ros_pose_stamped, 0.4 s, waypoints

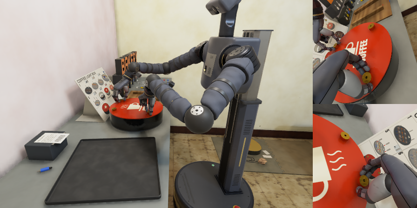R 608 -175 99, 0 -1 -100, 88 48 0, 27, tips 16 25 124, 24 66 125, 6 68 125, -10 42 56, -22 42 51. L 438 28 101, 0 -1 -100, -26 97 -1, 27, tips 13 -25 124, 24 -68 125, 6 -67 125, -10 -42 56, -22 -41 51. Base. Camera 481 928 504, -8 -92 -37, -100 9 0
right_pose: {position: {x: 0.6085, y: -0.1751, z: 0.0985}, orientation: {x: 0.510, y: 0.860, z: -0.001, w: 0.003}}
right_gripper: {position: 0.0275}
right_thumb: {thumb_x: 0.0161, thumb_y: 0.0250, thumb_z: 0.1236}
right_index: {index_x: 0.0237, index_y: 0.0665, index_z: 0.1249}
right_middle: {middle_x: 0.0061, middle_y: 0.0685, middle_z: 0.1251}
right_ring: {ring_x: -0.0100, ring_y: 0.0422, ring_z: 0.0560}
right_little: {little_x: -0.0221, little_y: 0.0420, little_z: 0.0507}
left_pose: {position: {x: 0.4375, y: 0.0277, z: 0.1009}, orientation: {x: 0.132, y: -0.991, z: 0.007, w: 0.000}}
left_gripper: {position: 0.0273}
left_thumb: {thumb_x: 0.0135, thumb_y: -0.0250, thumb_z: 0.1244}
left_index: {index_x: 0.0237, index_y: -0.0681, index_z: 0.1251}
left_middle: {middle_x: 0.0060, middle_y: -0.0665, middle_z: 0.1246}
left_ring: {ring_x: -0.0100, ring_y: -0.0423, ring_z: 0.0561}
left_little: {little_x: -0.0217, little_y: -0.0411, little_z: 0.0510}
base: {forward: 0.0000, left: 0.0000, turn_left: 0.000}

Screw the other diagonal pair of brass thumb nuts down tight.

right_pose: {position: {x: 0.6087, y: -0.1747, z: 0.0996}, orientation: {x: 0.167, y: 0.986, z: 0.008, w: 0.001}}
right_gripper: {position: 0.0276}
right_thumb: {thumb_x: 0.0165, thumb_y: 0.0257, thumb_z: 0.1244}
right_index: {index_x: 0.0237, index_y: 0.0655, index_z: 0.1246}
right_middle: {middle_x: 0.0060, middle_y: 0.0686, middle_z: 0.1251}
right_ring: {ring_x: -0.0100, ring_y: 0.0412, ring_z: 0.0570}
right_little: {little_x: -0.0215, little_y: 0.0412, little_z: 0.0513}
left_pose: {position: {x: 0.4380, y: 0.0293, z: 0.1005}, orientation: {x: 0.459, y: -0.888, z: 0.007, w: -0.002}}
left_gripper: {position: 0.0282}
left_thumb: {thumb_x: 0.0145, thumb_y: -0.0250, thumb_z: 0.1244}
left_index: {index_x: 0.0236, index_y: -0.0678, index_z: 0.1252}
left_middle: {middle_x: 0.0060, middle_y: -0.0685, middle_z: 0.1246}
left_ring: {ring_x: -0.0100, ring_y: -0.0403, ring_z: 0.0621}
left_little: {little_x: -0.0217, little_y: -0.0391, little_z: 0.0560}
